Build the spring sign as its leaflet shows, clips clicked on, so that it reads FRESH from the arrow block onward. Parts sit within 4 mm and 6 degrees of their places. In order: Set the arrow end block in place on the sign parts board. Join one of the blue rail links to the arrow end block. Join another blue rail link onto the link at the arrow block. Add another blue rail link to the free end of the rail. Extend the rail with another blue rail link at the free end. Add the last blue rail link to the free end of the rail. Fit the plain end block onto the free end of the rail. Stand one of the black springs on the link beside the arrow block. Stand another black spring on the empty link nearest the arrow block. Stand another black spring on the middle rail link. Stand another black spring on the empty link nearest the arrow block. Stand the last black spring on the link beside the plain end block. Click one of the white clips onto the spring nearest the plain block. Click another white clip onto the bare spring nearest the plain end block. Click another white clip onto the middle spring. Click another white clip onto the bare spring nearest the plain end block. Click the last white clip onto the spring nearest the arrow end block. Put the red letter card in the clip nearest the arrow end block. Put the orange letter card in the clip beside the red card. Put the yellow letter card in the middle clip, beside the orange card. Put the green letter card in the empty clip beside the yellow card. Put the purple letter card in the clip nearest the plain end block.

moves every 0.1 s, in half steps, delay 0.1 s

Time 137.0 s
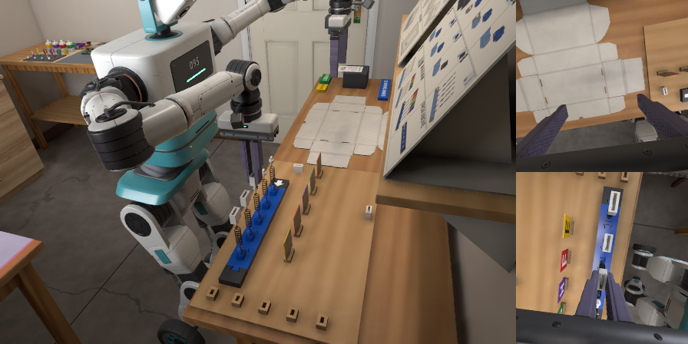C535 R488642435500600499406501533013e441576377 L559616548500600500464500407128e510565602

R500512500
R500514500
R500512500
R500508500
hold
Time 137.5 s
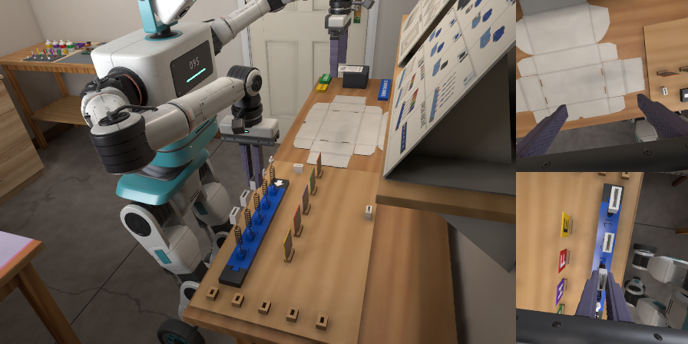C535 R488645435500600499406501533013e441578377 L559616548500600500464500407128e510565602

hold
R498510499
R498518499
R498526499
R498532499
hold
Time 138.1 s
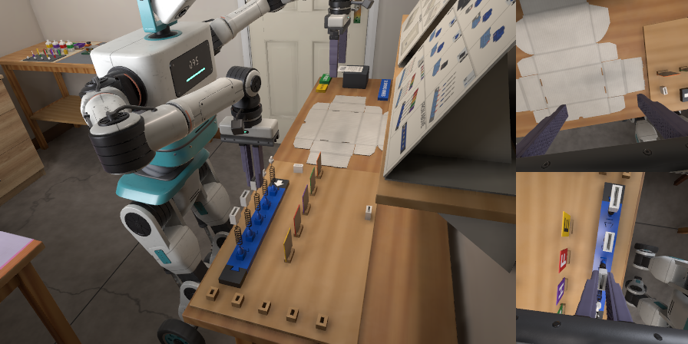C535 R488646435501600499406501533013e442578377 L559615548500600500464500407128e510565603

hold
R497518496
R497506496
R497504496
R498502499
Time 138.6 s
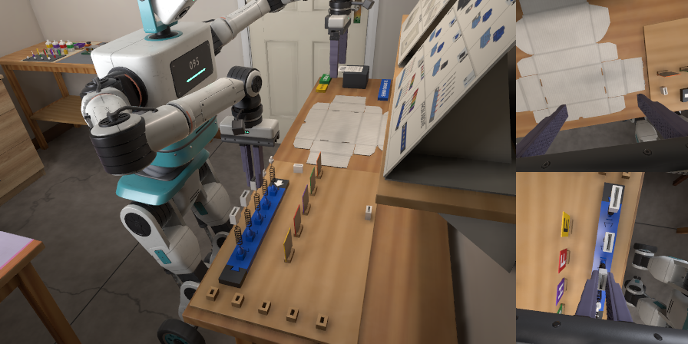C535 R488646435500600499406501533013e441578376 L559616548500600500464500407128e510565602

hold
hold
R498504499500500500515
hold
hold
hold
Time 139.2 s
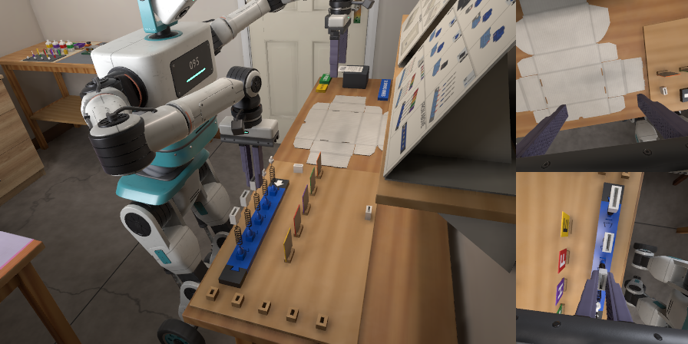C535 R488646435501600499406501533019e441578376 L559615548500600500464500407128e510565602

R500500500
hold
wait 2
R502486501500502500500
R503468504500508500500e501478503
R508454514500518500500
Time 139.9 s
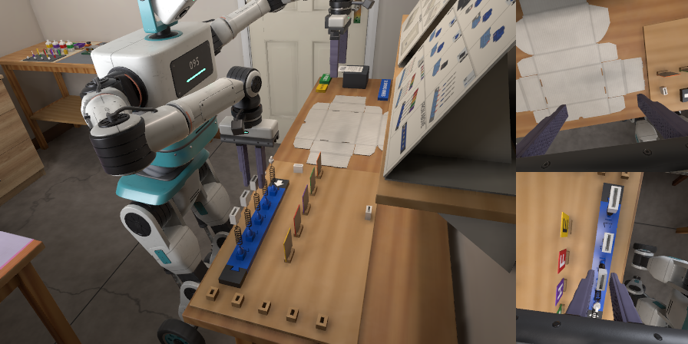C535 R488644435500600499406500535028e441576377 L559616548500600500464500407128e510565602

R515450527500528500500
R525462546500534500500
R532480561500534500500
R534498570500536500500
R536510571502536501500
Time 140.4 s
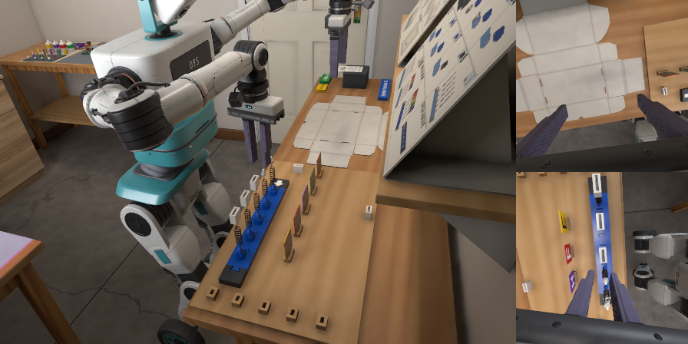C535 R494634447500600499420501560028e454570387 L559616548500600500464500407128e510565603

R537518569502536501500e557492555
R535522568501536498500
R535526568501536498500
R535528568501536498500
R535528565501536498500
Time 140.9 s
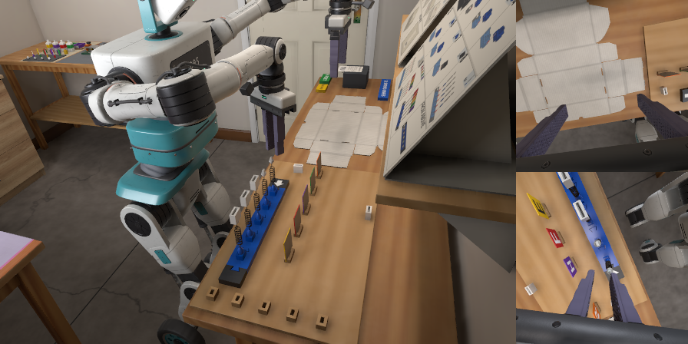C535 R504640466499600499446500584028e469570403 L559616548500600500464500407128e510565602

R535530565501536498500
R535532565501536498500
R534536562501536498500
R533542560501536498500
R530546558501534498500
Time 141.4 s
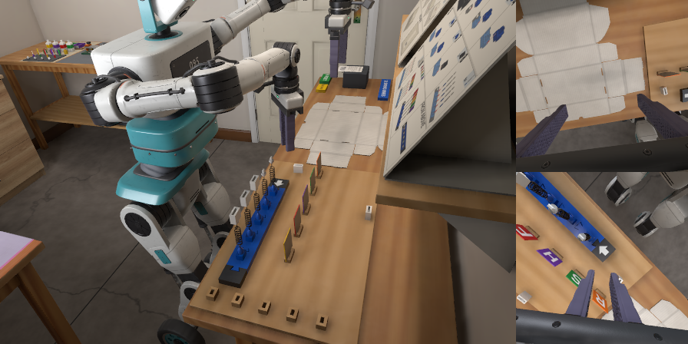C535 R514649484499600500478500598028e479574420 L559616548500600500464500407128e510565602

R526554551501534498500
R525558546501536498500
R520562534501534498500
R512562523501530498500
R507550513501524498500
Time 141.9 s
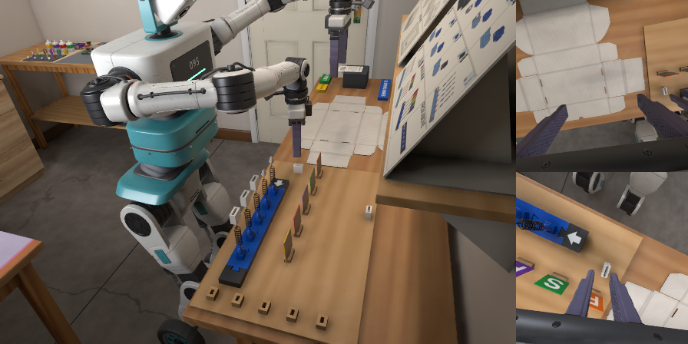C535 R520665496499600500511500599028e483584433 L559616548500600500464500407128e510565602

R503534506501516498500
R502516501500508500500
R500506500500502500500
hold
hold
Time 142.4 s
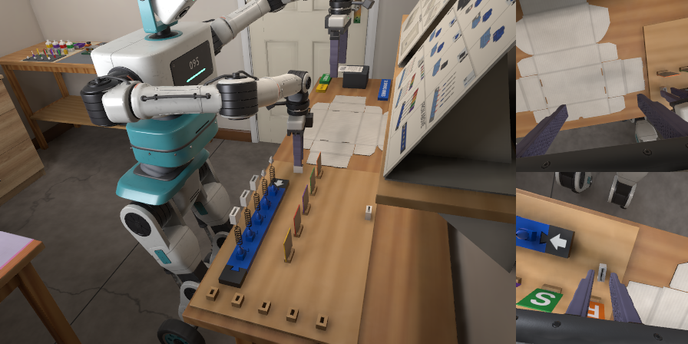C535 R521672498500600500522500598028e484586435 L559616548500600500464500407128e510565602

R498512499
R498524499
R500530500
R502530501
R500524500
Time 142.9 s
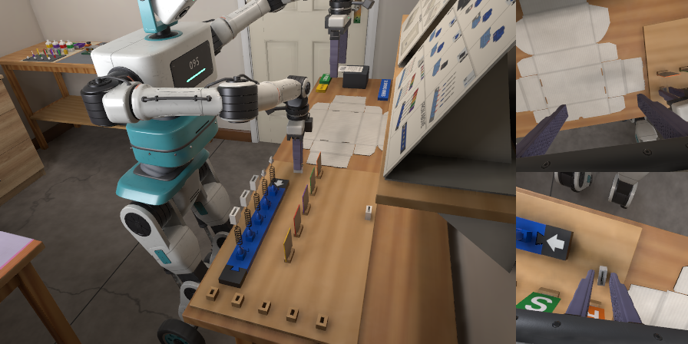C535 R520677498500600500522500598028e484590435 L559616548500600500464500407128e510565602

R500512500
hold
hold
R500500500500500500472
hold
hold
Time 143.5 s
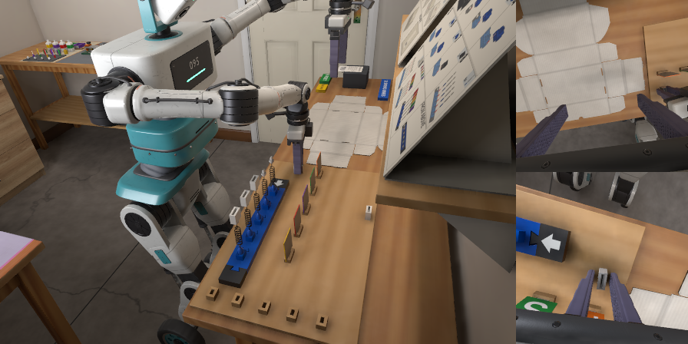C535 R520679498500600500522500598018e484591436 L559616548500600500464500407128e510565602

hold
hold
hold
R500484500500498500500
R498466499500492500500
R497448496498482499500
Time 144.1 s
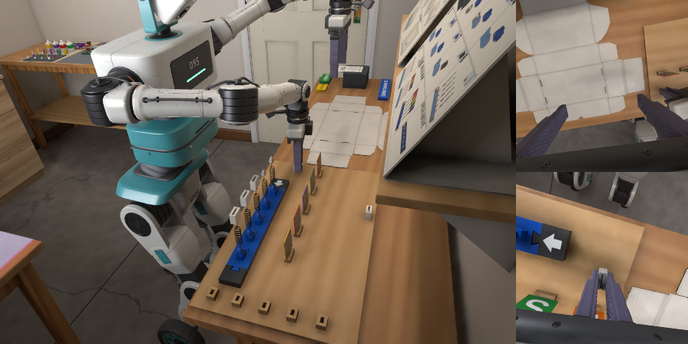C535 R520676498500600500519500598013e484589435 L559616548500600500464500407128e510565602

R498436495500472500500
R496428491500466500500
R492426486500464500500
R487426479499466502500
R483428472499466502500
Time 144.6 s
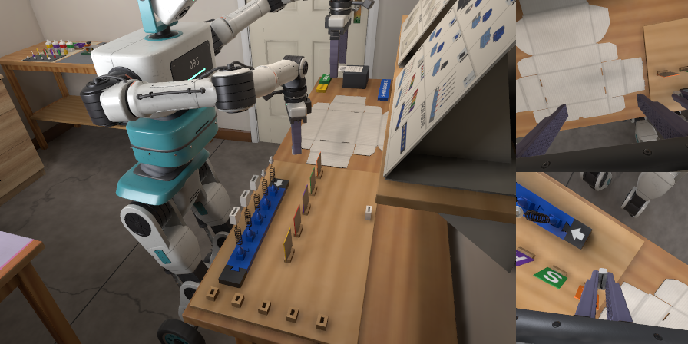C535 R518656494501600500488500599013e482578429 L559616548500600500464500407128e510565602

R481434464499464502500
R478440458499464502500
R473448450500464500500
R469454444500464500500
R467462440499464502500
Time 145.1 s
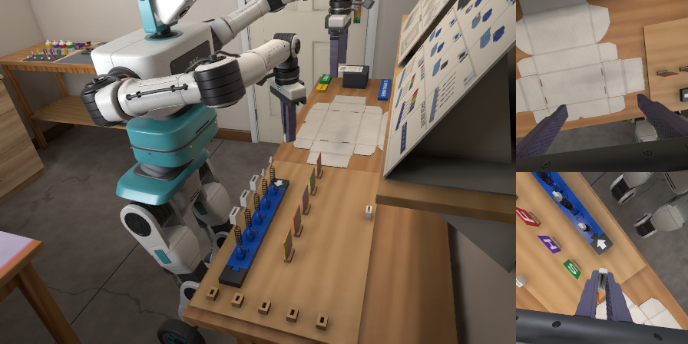C535 R512640482501600500454500589013e476570415 L559616548500600500464500407128e510565603

R464472437499464502500
R464478434499464502500e461488439
R464482434499464502500
R462484433499464502500
R463486431499464502500
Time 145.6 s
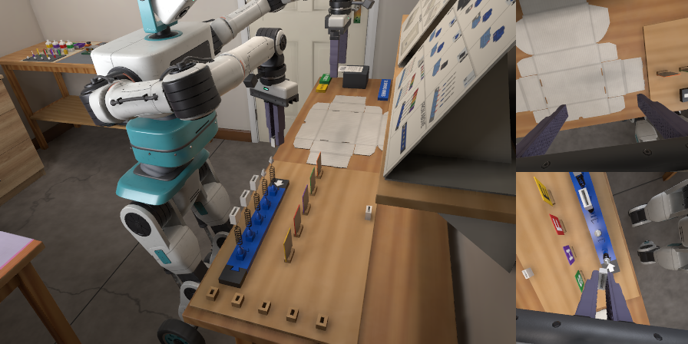C535 R502634463501600500426500567013e465568397 L559616548500600500464500407128e510565603

R463494431499464502500
R464504434499466502500
R469520441499466502500
R474536453499468502500
R483538472499476502500
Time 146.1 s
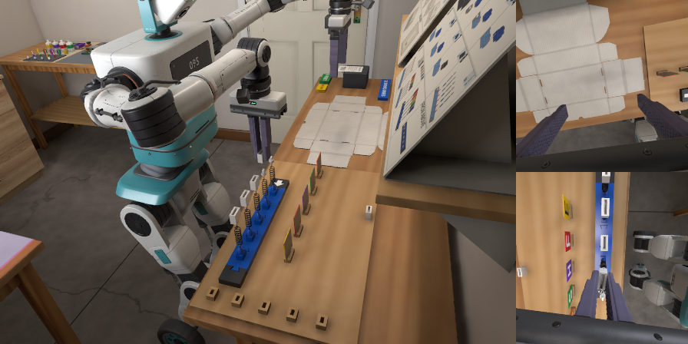C535 R493637446500600500408500540013e451573383 L559616548500600500464500407128e510565603

R494530490500484500500
R501516498
hold
R500500500
hold
R501500503
R505500512
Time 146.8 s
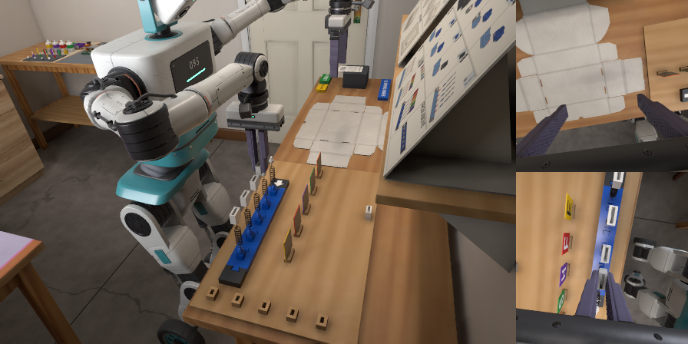C535 R492641445500600500406500533013e450576382 L559616548500600500464500407128e510565602

R506502522497500501500
R508506523
R508506518
R503508511
R500508504
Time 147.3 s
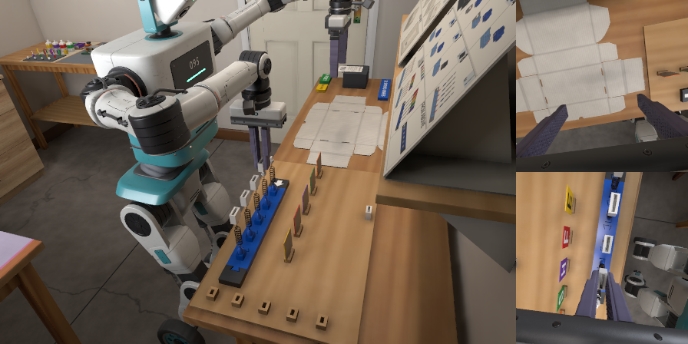C535 R494642450500600499406500533013e455576386 L559616548500600500464500407128e510565602

R499510502
R500514500
R500512500
R500508500
R500504500
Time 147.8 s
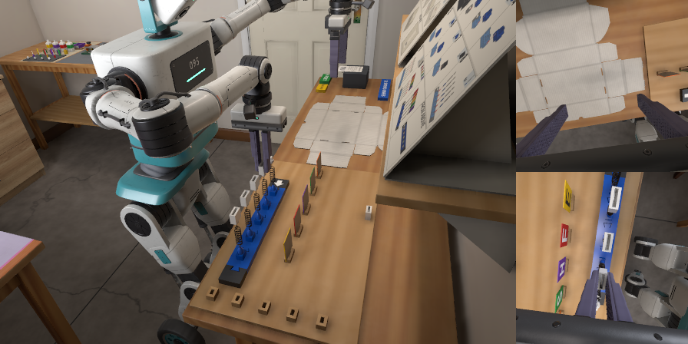C535 R493645450500600499406500533013e456577386 L559616548500600500464500407128e510565602

hold
R501504498
hold
hold
R498510499
R498518499e500500500
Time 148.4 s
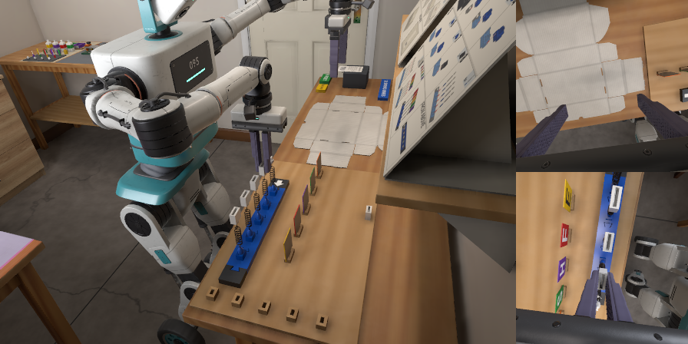C535 R494645450500600499406500533013e456577386 L559616548500600500464500407128e510565602

R498526499
R498532499
hold
hold
R497518496
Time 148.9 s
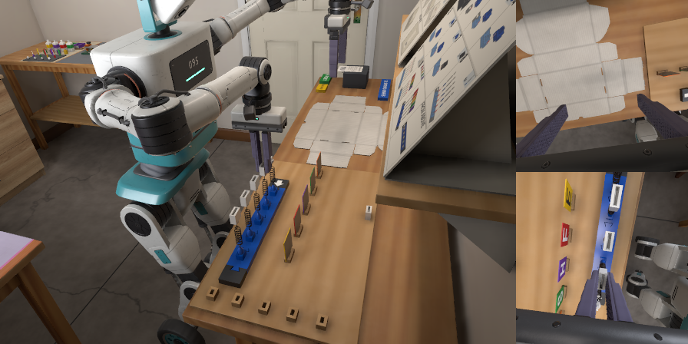C535 R494646451501600499406501533013e456577386 L559616548500600500464500407128e510565603

R497506496
R498504499
R498504499
hold
hold
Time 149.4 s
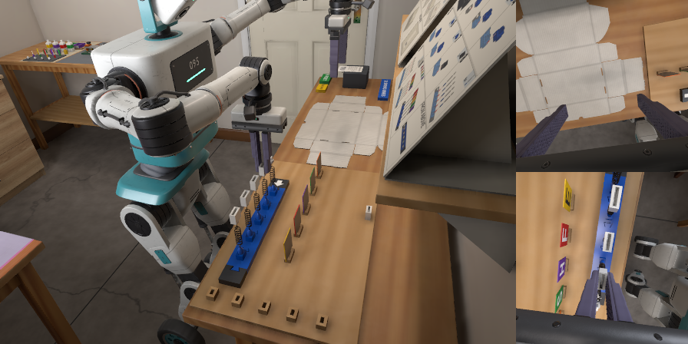C535 R494645450500600499406500533013e456577386 L559615548500600500464500407128e510565602

R498504499500500500515
hold
hold
R501504498
hold
hold
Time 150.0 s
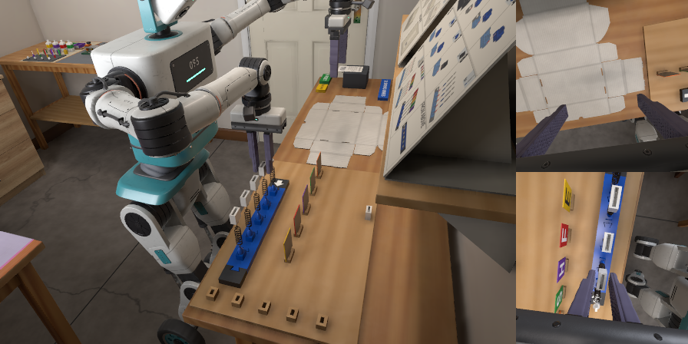C535 R494646450500600499406500533028e455577386 L559616548500600500464500407128e510565602

hold
hold
R500496500
R500482500
R500462500500500500516
R500440500
